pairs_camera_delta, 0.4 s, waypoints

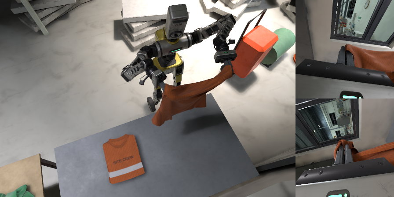R 107 -31 1012, 54 78 -32, -1 39 92, 4. L 457 -152 1060, 15 92 -37, -99 15 -4, 3. Base. Camera 2430, -4 -45 -89

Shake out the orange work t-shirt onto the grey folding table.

R: position x=+0 y=+0 z=+0 rotation rx=+0.1 ry=+0.0 rz=+0.0 grip=-4 | L: position x=+0 y=+0 z=+0 grip=-3
